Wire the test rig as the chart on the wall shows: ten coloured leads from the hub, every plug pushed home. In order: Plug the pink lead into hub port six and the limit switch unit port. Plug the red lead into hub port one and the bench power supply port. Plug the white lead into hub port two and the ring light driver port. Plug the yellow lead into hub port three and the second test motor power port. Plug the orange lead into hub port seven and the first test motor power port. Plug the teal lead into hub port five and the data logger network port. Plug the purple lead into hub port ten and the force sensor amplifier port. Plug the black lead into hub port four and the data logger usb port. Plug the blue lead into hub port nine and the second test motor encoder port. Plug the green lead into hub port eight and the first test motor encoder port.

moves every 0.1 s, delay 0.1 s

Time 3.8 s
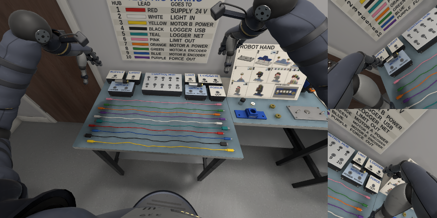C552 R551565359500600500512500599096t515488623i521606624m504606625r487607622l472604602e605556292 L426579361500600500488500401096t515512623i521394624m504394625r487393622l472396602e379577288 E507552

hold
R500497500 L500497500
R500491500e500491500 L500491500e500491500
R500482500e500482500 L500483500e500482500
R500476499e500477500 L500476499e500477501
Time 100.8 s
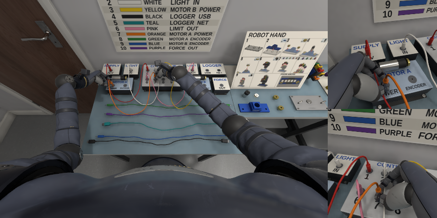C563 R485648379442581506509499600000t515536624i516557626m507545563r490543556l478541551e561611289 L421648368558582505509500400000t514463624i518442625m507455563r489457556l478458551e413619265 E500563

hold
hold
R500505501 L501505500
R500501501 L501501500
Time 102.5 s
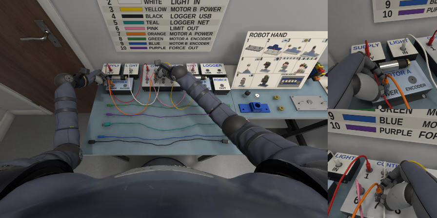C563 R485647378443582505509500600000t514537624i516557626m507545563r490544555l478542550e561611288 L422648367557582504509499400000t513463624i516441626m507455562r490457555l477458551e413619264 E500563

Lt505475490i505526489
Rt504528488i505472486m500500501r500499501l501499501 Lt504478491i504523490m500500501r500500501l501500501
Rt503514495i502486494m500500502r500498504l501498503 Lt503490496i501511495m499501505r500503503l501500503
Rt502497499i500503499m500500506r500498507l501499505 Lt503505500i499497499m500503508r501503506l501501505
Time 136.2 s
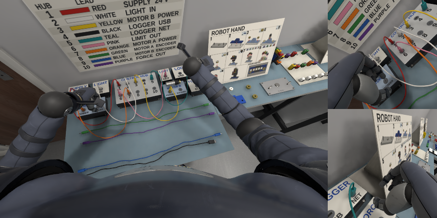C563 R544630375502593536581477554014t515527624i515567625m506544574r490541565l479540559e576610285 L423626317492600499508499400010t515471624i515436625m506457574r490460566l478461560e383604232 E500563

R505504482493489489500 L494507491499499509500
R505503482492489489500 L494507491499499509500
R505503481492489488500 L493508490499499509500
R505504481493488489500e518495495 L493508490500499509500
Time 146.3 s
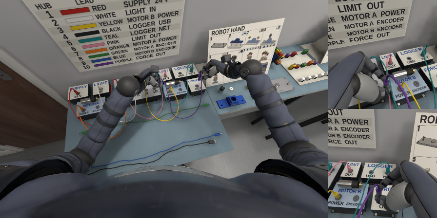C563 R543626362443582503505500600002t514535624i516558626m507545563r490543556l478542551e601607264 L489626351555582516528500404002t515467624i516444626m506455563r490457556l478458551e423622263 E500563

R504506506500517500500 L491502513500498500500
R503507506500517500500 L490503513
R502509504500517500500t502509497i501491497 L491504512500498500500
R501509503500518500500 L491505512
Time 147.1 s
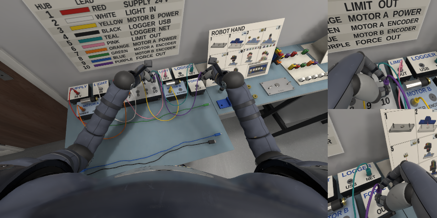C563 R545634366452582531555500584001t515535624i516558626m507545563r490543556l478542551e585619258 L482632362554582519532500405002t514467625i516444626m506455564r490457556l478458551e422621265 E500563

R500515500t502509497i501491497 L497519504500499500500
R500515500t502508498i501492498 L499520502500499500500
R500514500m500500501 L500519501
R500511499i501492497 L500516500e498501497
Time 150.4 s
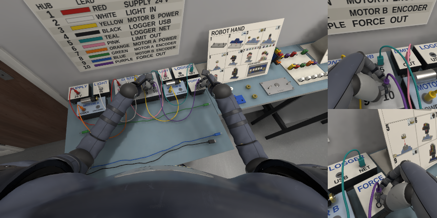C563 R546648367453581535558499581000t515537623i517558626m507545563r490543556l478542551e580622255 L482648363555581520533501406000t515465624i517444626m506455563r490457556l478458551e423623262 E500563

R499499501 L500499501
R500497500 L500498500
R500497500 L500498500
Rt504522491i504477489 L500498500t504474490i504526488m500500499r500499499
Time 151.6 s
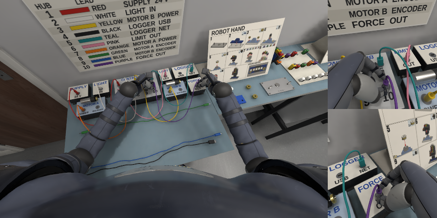C563 R545647366453582533558500581004t513534624i516560626m507545563r490543556l478542551e580622254 L481647363554582519533500406005t514469624i517440625m507457570r490460561l479459554e423622261 E500563

Rt502492500i499507499m500499505r500498504l501498502 Lt501504500i498495500r500499503l500501504
Rt501494501i499506500m500499504r500499504l500499503 Lt500501500i499500500r500500502
Rt501496501m499499507r500498507l500499504 Lt499499501r500500501
Rm499500504l500499503 Lt499499500
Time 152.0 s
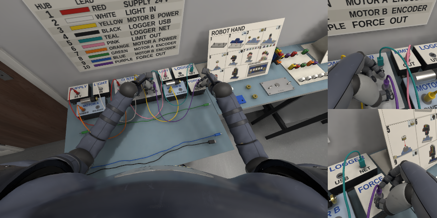C563 R545647366453582533558500581013t514527624i515566625m507544567r490542559l478541553e580622254 L481647363554582519533500406015t516474624i515432625m507457574r490460566l479461560e423622261 E500563

R500499499m499501504r500500503l501498504 L499498499
R502494498m500501503r500500502 L496489498
R505488497i500499500m500500502r500500502l501500504 L492479497
R506482495m500500502l501500502 L492469494500500501500
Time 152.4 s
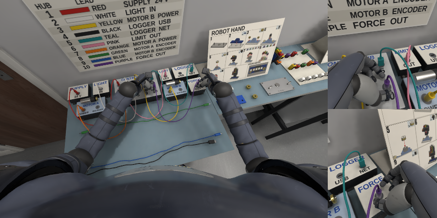C563 R546645365453582533558500581014t514526624i515567625m506544571r490541564l478539558e581621254 L480644362554582519533500406013t515473624i515433625m507457574r490460566l479461560e421622261 E500563

R507478493m500500502r500500502e512495500 L492465490499500503500e489495506
R506474492499498497500m500500502 L489468479498501508500
R505473491498497494500 L486476469496501512500
R503477485498495489500 L481488462495501514500
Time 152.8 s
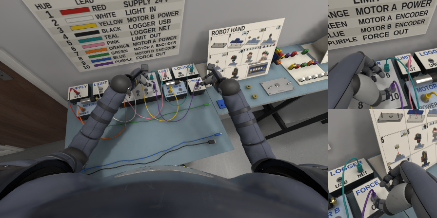C563 R549635362455584532557499582014t514526624i515567625m506544573r490541566l479539559e586619255 L475631355547586517533501406013t515473624i515433625m507457574r490460566l479461560e416620262 E500563

R501483478497493486500 L476497460495501514500
R500491474496493484500 L473502459495502514500
R500497472496493484500 L473504460495502514500
R500501472496493484500 L473505461495501515500e476492482
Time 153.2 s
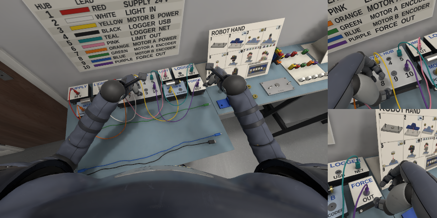C563 R550630353471593525548492587014t514526624i515567625m506544574r490541566l479539559e592617254 L465630338529595511531501405013t515473624i515433625m507457574r490460566l479461560e407619254 E500563

R500503472495492484500 L473505462496501515500e476491483
R499504471495492484500 L472505466495501515500e476490484
R499505471496493485500 L470505471495501514500
R499505471496493485500 L467505478495501514500
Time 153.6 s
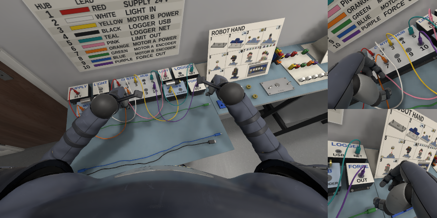C563 R551631340492598517536487593014t514526624i515567625m506544574r490541566l479539559e596615250 L452632322508600505530502405013t515473624i515433625m507457574r490460566l479461560e397614247 E500563

R499505471496493484500e510495496 L465505483495501514500
R499505472496493484500 L464505486495501515500
R499505472495493484500 L464505487496501515500
R499505471495492484500 L465504486496501514500
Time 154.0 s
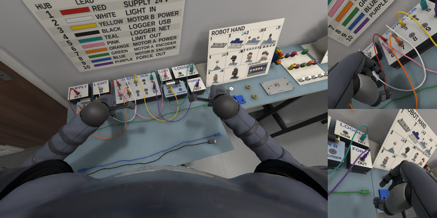C563 R551633327514598512523485596014t514526624i515567625m506544574r490541566l479539559e599613248 L436634315487599498528502404013t515473624i515433625m507457574r490460566l479461560e387607243 E500563

R499505471496492484500 L466505483496501514500
R499507471496493484500 L467505479496501514500e479477489
R500508471496493484500 L469506475495500514500e478477487
R500508471496493485500 L470507471495500514500
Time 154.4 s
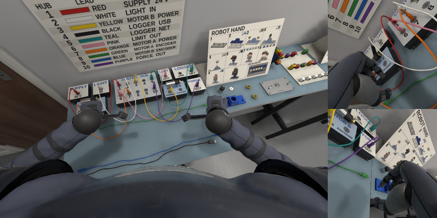C563 R552636315536593509508487599014t514526624i515567625m506544574r490541566l479539559e601612245 L421636307467594493526502404013t515473624i515433625m507457574r490460566l479461560e378598237 E500563

R499509471495493485500 L472509467496501515500
R499511472495493484500 L473510463496501515500
R499512473496493484500e493505482 L474511460496501514500
R500511475496494486500e490507475 L479511458496501513500
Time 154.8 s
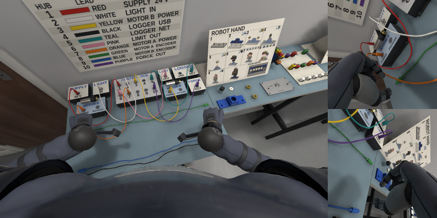C563 R553639302556583509495493600014t514526624i515567625m506544574r490541566l479539559e599613240 L408639291447584488525501403013t515473624i515433625m507457574r490460566l479461560e371587229 E500563

R500510477497494487500e491505475 L485511455496500511500
R500509482498495490500e493503481 L493509451497500509500
R500507487498497493500e495502485 L499507450498500507500
R500505491e496501487 L502505454498500505500
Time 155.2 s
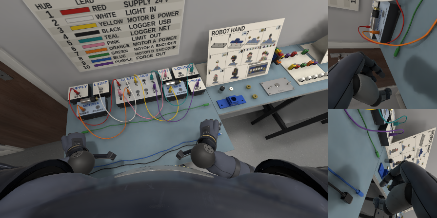C563 R553643293569572510486499599014t514526624i515567625m506544574r490541566l479539559e597615231 L402643269435574485524501403013t515473624i515433625m507457574r490460566l479461560e369582222 E500563

R500505492499499498500e497500487 L503504459498500504500e506497475
R500504493e498499487 L502504466499500503500e507497471
R501503493500500500500e498499487 L500504471e506494475
R501503493e498499487 L497504476e501491485
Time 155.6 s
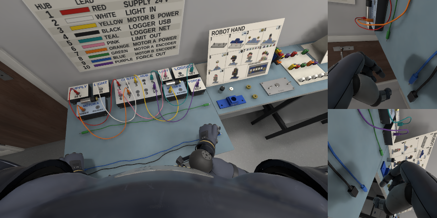C563 R553645290570570510485500599014t514526624i515567625m506544574r490541566l479539559e595615226 L403645255432571484524501403013t515473624i515433625m507457574r490460566l479461560e371580211 E500563

R500504494e498499488 L496503482
Re499499492 L497502490
R500501499
hold
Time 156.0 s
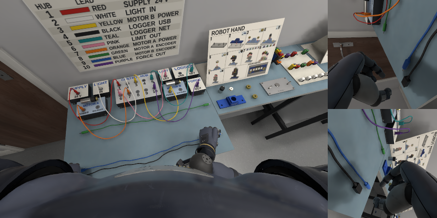C563 R553646288570571510485500599014t514526624i515567625m506544574r490541566l479539559e595614222 L402646248432571484524500403013t515473624i515433625m507457574r490460566l479461560e371577209 E500563

hold
R500509499501500496500e493502493 L493511498498498504500
R499519498502500491500e485505488 L485522497497497508500
R498523497502499489500e484506491 L485528497497496510500
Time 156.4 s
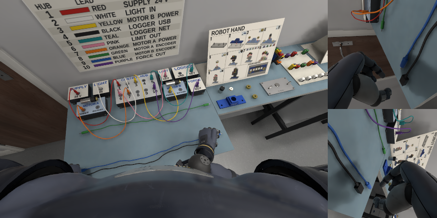C563 R553650287574566511486500599014t514526624i515567625m506544574r490541566l479539559e591615220 L398650247428566480526500403013t515473624i515433625m507457574r490460566l479461560e372580208 E500563

R498522498501499490500e488505498 L490528498498496509500e519523488
R499519499501500493500 L500522501498497507500e523523483
R500516499501500497500 L509515503499498504500e524521483
R501513499 L514507504e521517486
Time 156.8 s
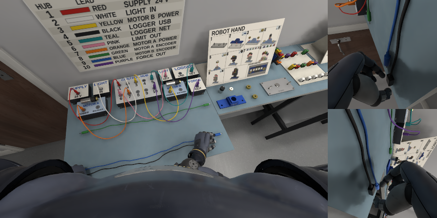C563 R553658287581557513485500599014t514526624i515567625m506544574r490541566l479539559e588617219 L397660247422558475531500405013t515473624i515433625m507457574r490460566l479461560e382590202 E500563

R500510500 L512502503500500501500e515511490
R500507500 L504502501e506503495
R499504500 L496503499
R500502500 L495503499
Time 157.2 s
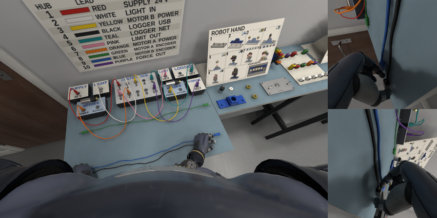C563 R553661287581558513485500599014t514526624i515567625m506544574r490541566l479539559e587617219 L399661248422557475531500405013t515473624i515433625m507457574r490460566l479461560e385592200 E500563

R500501500
L500500500
Rt501501500 Lt501497500i501503500
Rt501504500i500495500 Lt501492498i501508498m500500498r500500498l500500498
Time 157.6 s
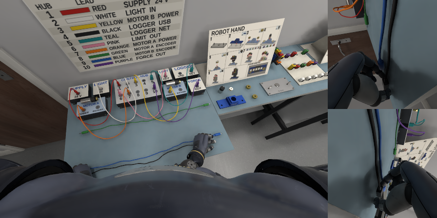C563 R553661287581558513485500599014t514527624i515567625m506544574r490541566l479539559e588617219 L399661248422557475531500405012t514472624i515434625m507457574r490460566l479461560e385592200 E500563

Rt501505500 Lt502488497i502512497m500500497r500500497l501500497
Rt501505500i501494500 Lt502489497m500500497
Rt501504500i501493500 Lt501495499i501505499m500500497r500500497l501499497
Rt501504500i501493500 Lt501495499i501506499m500500497r500500497
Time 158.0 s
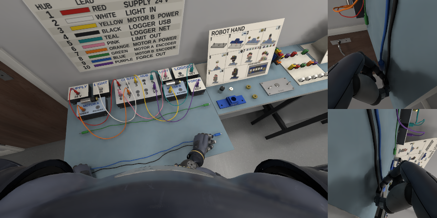C563 R553661287581558513485499599007t514531624i515563626m506544574r490541566l479539559e588617219 L399661248422557475531500405004t515467623i516439624m507457570r490460563l479461556e385592200 E500563

Rt501504500i501492499 Lm500500497l500500498
Rt501502499i501494498 Lt501493498i501507498m500500497r500500497l500500498
Rt501506498i502490497m500500499r500500498l500500499 Lt501492498i501508498m500500497l500500498
Rt501510497i502487496m500500497r500500497l500500497 Lm500500497r500499497l500499498
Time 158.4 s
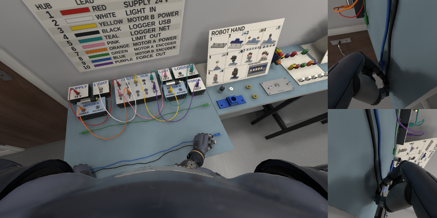C563 R553661287581558513485499599005t515532624i515560626m506544574r490541566l479539559e588617219 L399661248422557475531500405004t515467623i516439624m507457567r490460559l479460554e385592200 E500563

Rt501513496i502485495 L500500500t501491498i501509498m500500497l500499498
R499497500t502513496i503485495m500500497r500500497l501500497 L502495501t501490498i502510497m500499498e503499494
R497493500t502514496i503484495m500500497r500500497l501501497 L503488503t501489497r499499499e505497489
R496489501t501512497i502487496m500500497 L505482507500500498500t501493498i501507498m500499499r499499499l500499499e501495492
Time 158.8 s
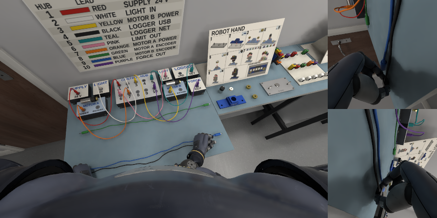C563 R553660287581558513485500599004t515533624i516559626m506544570r490540562l479539555e587618219 L400659248422557475531500405004t515467624i516440625m507456564r490459557l479459552e386591198 E500563

R496487502t501508498i501491497m500500497r500500497l500500498 L505480510501500496500t500497499i500504499
R495486503499500504500t501507498i501493497m500500497l500501498 L505479517502500494500m500500501r500499500l500499500
R494484504498500508500i501493498m500500497r499501498 L505480525502501492500r500499501l500500501
R494483506498499509500l500501499 L506481534503501490500t501495499
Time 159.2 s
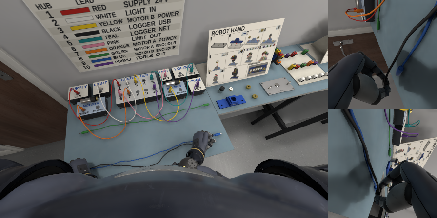C563 R550654288577562512485500599005t515532624i516560626m506544566r490541559l479540553e587618219 L402650256427565477530499405005t515468624i516439625m507456564r490458557l478458552e384589199 E500563

R494483508498499510500 L507482542503500490500
R494483511498499511500 L509485547503500489500e499517522
R494484514497499513500 L513488548504501488500e503520525
R493484519497500514500 L517489547505501487500e508523524
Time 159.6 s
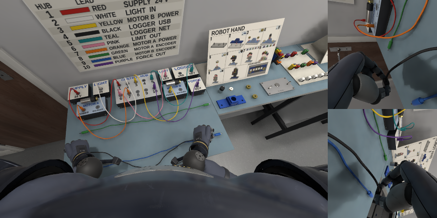C563 R547647292565575511483501599005t515532624i516560626m506544565r490541559l479541552e588618221 L407644275439577480530499404005t515467624i516439625m507456564r490458558l478458552e383595208 E500563

R493485523497500515500 L522490545505500485500e513525524
R493486526497499517500 L526490542505501484500
R493487528497499518500 L529490539505501483500t500495499i501505499m500500501l501501501
R493488529497499518500 L531490536505501483500
